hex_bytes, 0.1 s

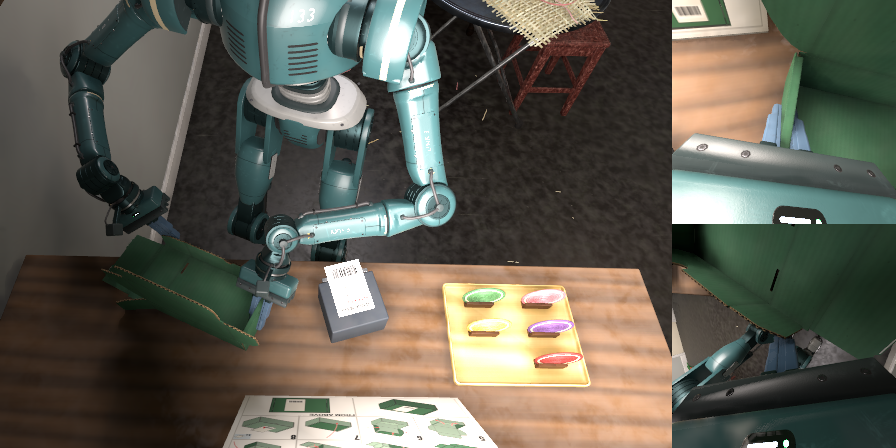R -331 913 499, 51 84 -17, -84 46 -27, 0. L -123 912 299, -26 78 -57, -91 0 41, 9. Base. Camera 939, 4 86 51, 100 -5 0

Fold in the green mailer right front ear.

89C84780D81080F8EBFFF800800800800800800F38800800800
